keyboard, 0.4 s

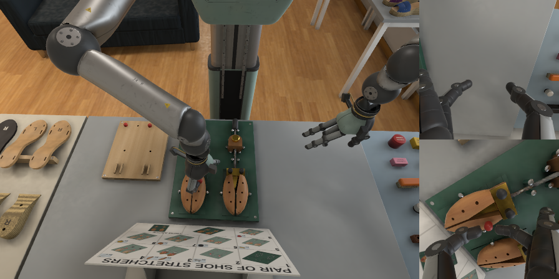R -48 727 339, 0 100 0, 44 0 90, 21, tips 0 -21 128, 23 92 138, 0 17 130, -23 88 141. L 390 638 420, 0 100 0, 100 0 -3, 62, tips 0 41 145, 23 -102 129, 0 -39 146, -23 -102 129. Base. Camera 775, -2 82 57, 100 2 0

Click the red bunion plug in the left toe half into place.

R> r9 z3 thumb 0 2 0 index 0 6 -6 ring 0 7 -5
